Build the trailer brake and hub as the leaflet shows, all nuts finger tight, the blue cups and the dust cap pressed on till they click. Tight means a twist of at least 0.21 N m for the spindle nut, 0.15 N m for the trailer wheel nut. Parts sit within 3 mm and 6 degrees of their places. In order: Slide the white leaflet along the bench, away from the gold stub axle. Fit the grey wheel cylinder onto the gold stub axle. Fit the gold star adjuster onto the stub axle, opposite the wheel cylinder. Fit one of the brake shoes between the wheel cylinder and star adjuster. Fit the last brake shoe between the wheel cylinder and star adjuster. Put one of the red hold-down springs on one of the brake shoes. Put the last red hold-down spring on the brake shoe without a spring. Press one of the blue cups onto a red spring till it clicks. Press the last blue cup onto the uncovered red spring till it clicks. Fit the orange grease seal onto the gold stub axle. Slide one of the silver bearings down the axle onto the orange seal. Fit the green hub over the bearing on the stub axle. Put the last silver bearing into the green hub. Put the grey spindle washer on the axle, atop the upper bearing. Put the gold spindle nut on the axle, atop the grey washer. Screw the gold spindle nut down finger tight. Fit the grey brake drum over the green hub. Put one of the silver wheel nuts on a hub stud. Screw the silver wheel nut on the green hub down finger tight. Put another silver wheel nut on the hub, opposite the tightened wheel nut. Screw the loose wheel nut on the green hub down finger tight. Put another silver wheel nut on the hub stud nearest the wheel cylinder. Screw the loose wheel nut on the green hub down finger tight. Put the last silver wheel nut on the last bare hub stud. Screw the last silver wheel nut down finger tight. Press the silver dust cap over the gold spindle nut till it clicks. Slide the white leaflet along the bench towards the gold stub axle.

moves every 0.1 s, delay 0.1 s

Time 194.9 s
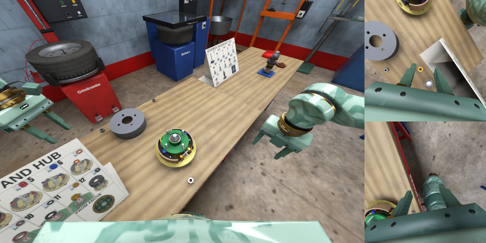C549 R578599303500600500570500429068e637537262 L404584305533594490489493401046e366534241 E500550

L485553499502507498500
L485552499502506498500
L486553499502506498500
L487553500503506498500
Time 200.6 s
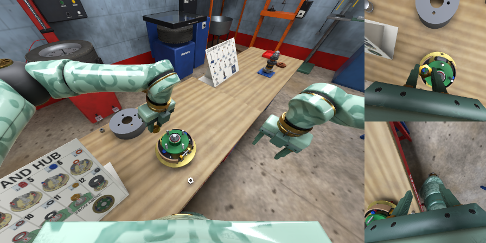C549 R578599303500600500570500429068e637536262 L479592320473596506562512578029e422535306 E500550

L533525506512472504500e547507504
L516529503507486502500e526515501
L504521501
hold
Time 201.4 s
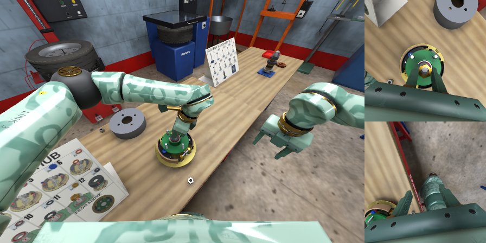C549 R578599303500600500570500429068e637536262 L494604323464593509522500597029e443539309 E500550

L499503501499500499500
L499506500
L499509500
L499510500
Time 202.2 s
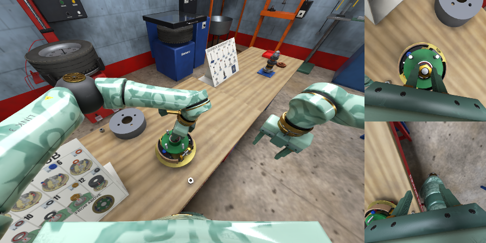C549 R578599303500600500570500429068e637536261 L493609323464593508522500597029e443543308 E500550

L500502499500500500515
hold
hold
hold
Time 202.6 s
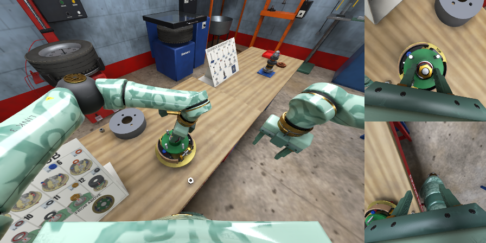C549 R578599303500600500570500429068e637536261 L493610323464593508522500597044e443543308 E500550

L500499500499500497500
L500500500498500493500
L500501499497500489500
L501501499497500487500
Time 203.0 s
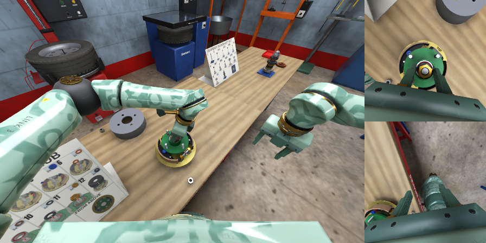C549 R578599303500600500570500429068e637536261 L493610323471595506523501597044e440544308 E500550

L501501499497500486500
L501501499497500485500
L501501499497500486500
L500500499497500489500
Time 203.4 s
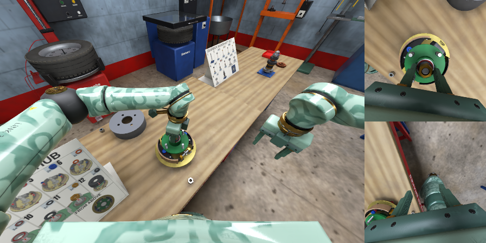C549 R578599303499600500570500429068e637536261 L494610323491600502523500597044e430550306 E500550

L500500499498500493460
L500500499499500497460
L500500498499500499471
hold
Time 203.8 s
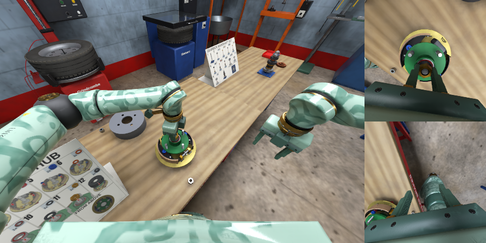C549 R578599303500600500570500429068e637536261 L494610323500600500523500597029e424554304 E500550

L500500498500513500500
L500500498500537500500
L500500498499555500500
L500500498499561500500
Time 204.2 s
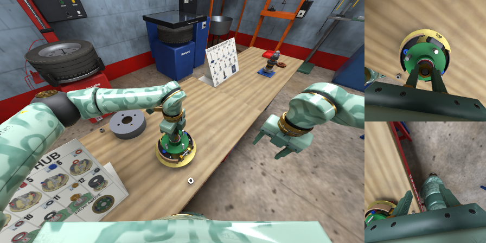C549 R578599303500600500570500429068e637536261 L494610323500600500554500584029e424552304 E500550

L500500498499561500500
L500500497499561501500
L499500497500562501500
L499499497499562501500
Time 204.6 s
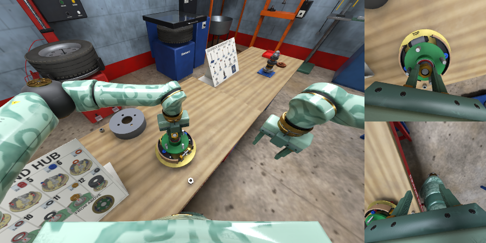C549 R578599303500600500570500429068e637536261 L494610323500600500597500522029e425545306 E500550

L499499497499561501500
L498499497500561501500
L498499497500562501500
L498499498500562501500
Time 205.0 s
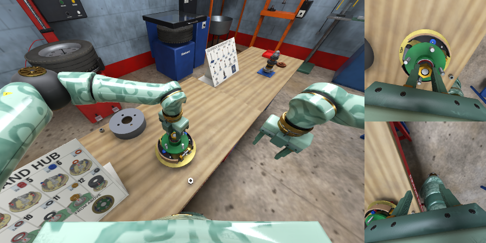C549 R578599303500600500570500429068e637536261 L495610323501600500571499430029e426539306 E500550

L498499498500561501500
L497499498500561502500
L497499499500561502500
L497499499500562501500
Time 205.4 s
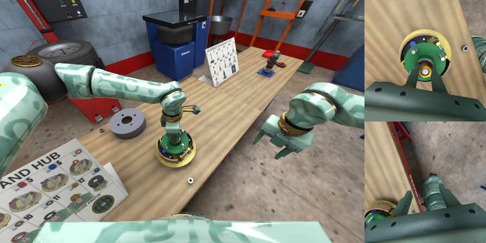C549 R578599303500600500570500429068e637536261 L495610323501600500490500401029e427533307 E500550

L497499499500562501500
L497499500501561501500
L497499500501548501500
L498499500501524501500
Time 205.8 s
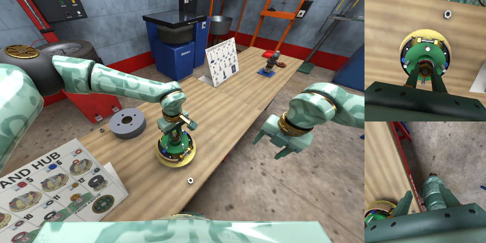C549 R578599303500600500570500429068e637536261 L495610323501600499417500444029e429529307 E500550

L498499500501507501500
hold
hold
L499498500501524501500
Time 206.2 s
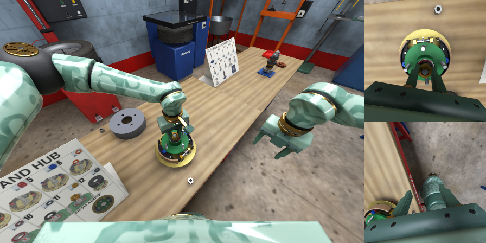C549 R578599303500600500570500429068e637536261 L495610323501600499411500455029e429528307 E500550

L499497500501548501500
L500497500501559501500
L500497500501559501500
L500497500500560500500
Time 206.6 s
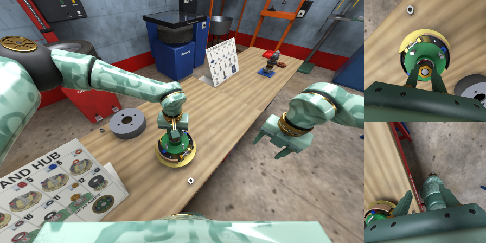C549 R578599303500600500570500429068e637536261 L495611323500600499402500519029e431525307 E500550

L500497500500556500500
L501497500501535500500
L501497500501513500500
hold
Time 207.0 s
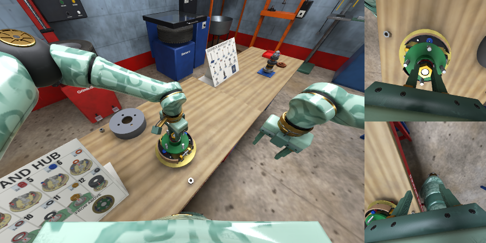C549 R578599303500600500570500429068e637536261 L494611323500600499433501574029e432523306 E500550

hold
L501497499500500500515
hold
hold
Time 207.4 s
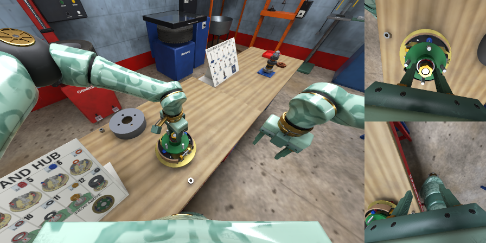C549 R578599303500600500570500429068e637536261 L495610323500600499434501575044e432523307 E500550

hold
L500500500501495500500
L500500500501475500500e496505500
L499500500500454500500
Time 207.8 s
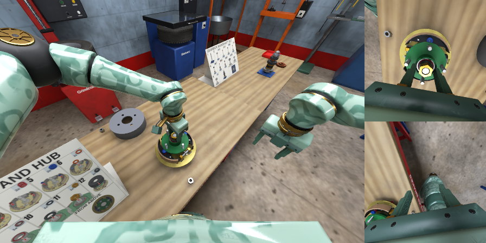C549 R578599303500600500570500429068e637536261 L495610323500600500429500570044e432523307 E500550

L499501500500443500500
L500501499500441500500
L500500499500441500500
L500499499500440500500
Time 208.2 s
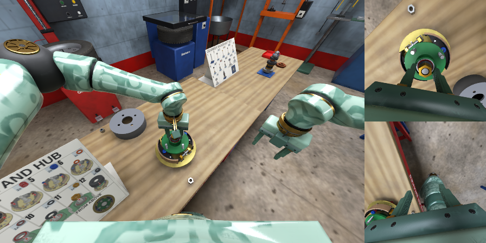C549 R578600303500600500570500429068e637537262 L495611323500600500400500506044e431527307 E500550

L500499500501440500500
L500500500501441500500
L500500500501441499500
L500499500501441499500
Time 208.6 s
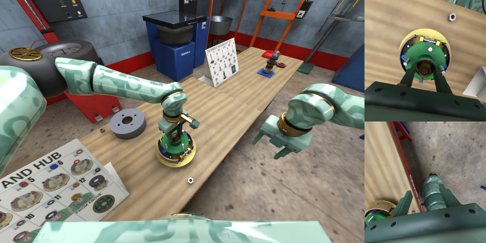C549 R578600304500600500570500429068e637537262 L495611323499600500439499421044e429530307 E500550

L500500499500441500500
L500500500500441500500
L499500500500440500500
L499500500501440500500
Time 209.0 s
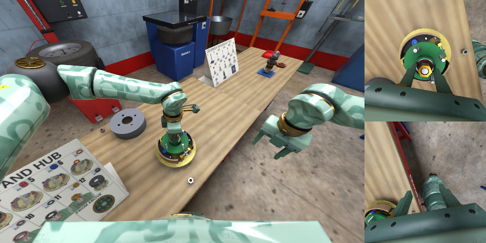C549 R578600304500600500570500429068e637537262 L495611323500600500522500402044e428534307 E500550

L500500500501441500500
L500500500501441500500
L499500499500441500500
L499499499500441500500
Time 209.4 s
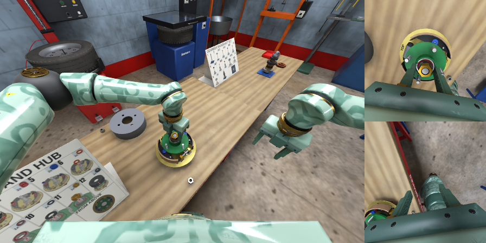C549 R578600304500600500570500429068e637537262 L494611323500600500589500454044e426539307 E500550

L499499499501441500500
L500500499501440500500
L500500499500440500500e498519498
L500500500500441500500
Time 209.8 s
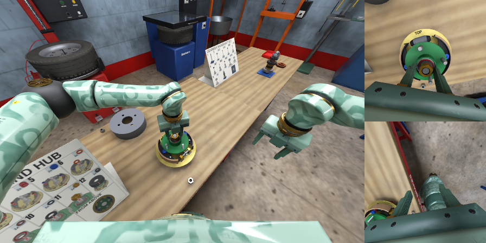C549 R578599304500600500570500429068e637537262 L494611323500600500592500539044e425545306 E500550

L500500499500441500500
L500500499501445500460
L500500499501465500460
L500500500500487500460
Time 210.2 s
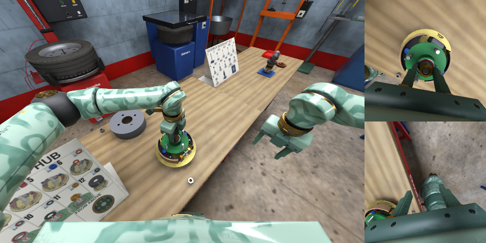C549 R578599303500600500570500429068e637536261 L494610323500600500542500591040e424552304 E500550

hold
L499500498500504500500
L499500499500525500500
L499500499499547501500
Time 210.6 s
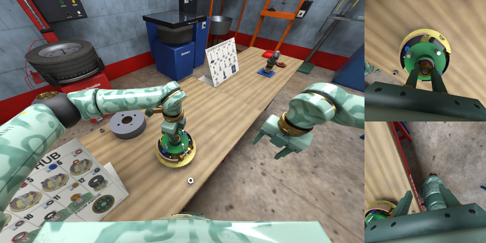C549 R578599303500600500570500429068e637536261 L494610323500600500532500595029e424553304 E500550

L499500499499558501500
L499500499499560501500
L499500499500561501500
L499500499500561501500
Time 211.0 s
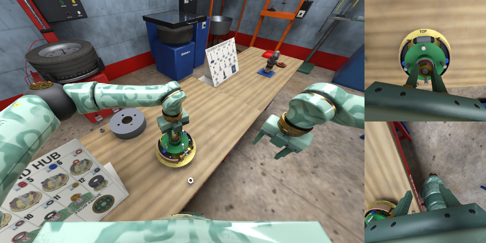C549 R578599303500600500570500429068e637536261 L494610323500600500593500537029e424547305 E500550

L499500499500560501500
L499500499500560501500
L499500499500561501500
L499500499500561501500
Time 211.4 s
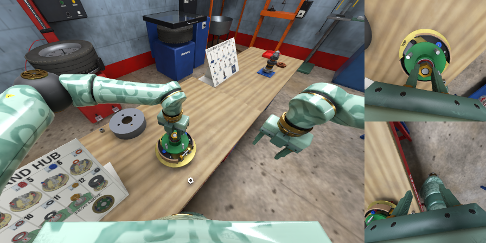C549 R578599303500600500570500429068e637536261 L495610323501600500588499453029e425540306 E500550

L499500499500560501500
L499500499500559501500
L499500499500560501500
L499499499500560501500
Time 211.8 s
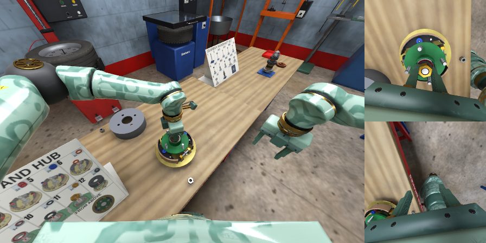C549 R578599303500600500570500429068e637536261 L495610323501600500520499402029e427535307 E500550

L499499499500560501500
L499499499500559501500
L499499499500559501500
L499499499500559501500
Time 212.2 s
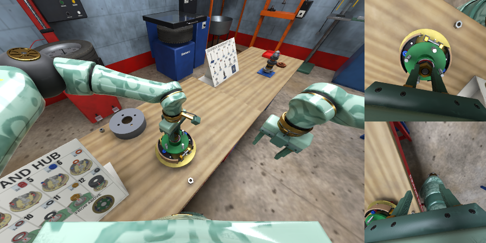C549 R578599303500600500570500429068e637536261 L495611323500600499437500422029e429530307 E500550

L499499499501560501500
L499499499501560501500
L499499499500559501500
L499499499500559501500
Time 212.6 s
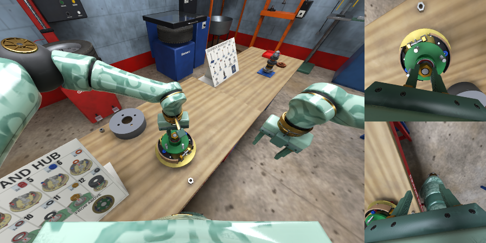C549 R578599303500600500570500429068e637536261 L494611323500600500401500487029e430526307 E500550

L499499499500560501500
L499499499500556501500
L499499499500535501500
L500499499500513501500
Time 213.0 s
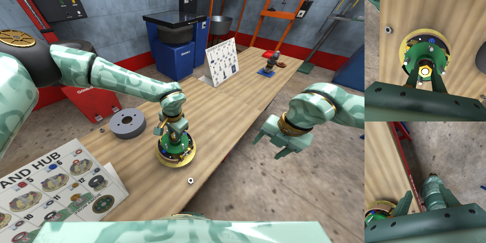C549 R578599303500600500570500429068e637536261 L494611323500600500430500571029e432523306 E500550

hold
hold
L500499499500499500515
hold
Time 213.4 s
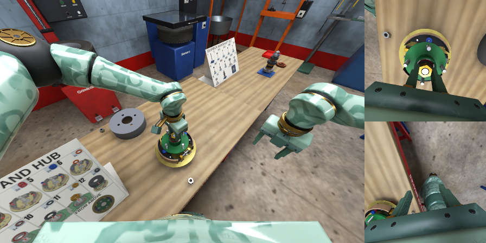C549 R578599303500600500570500429068e637536261 L494611323500600500433500575029e432523306 E500550

hold
hold
L500500500500496500500
L500500500500476500500e496505500
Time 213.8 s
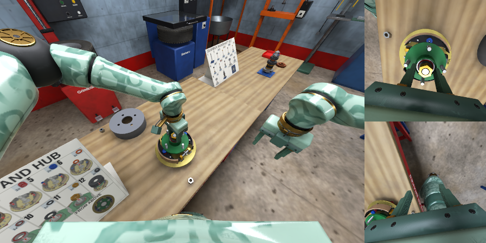C549 R578599303500600500570500429068e637536261 L494611323500600500433500574044e432523307 E500550

L499500499500454500500
L499500499500443500500
L500500499501441500500
L501499500501440500500
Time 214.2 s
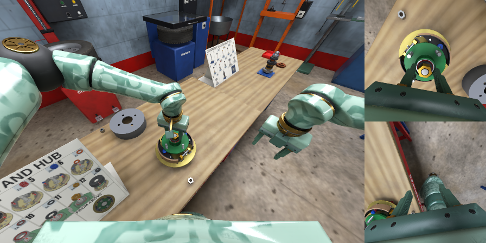C549 R578600304500600500570500429068e637537262 L494611323500600500401500517044e431526307 E500550

L501500500500441500500
L500500500500441500500
L500500500500441500500
L500499500501440500500
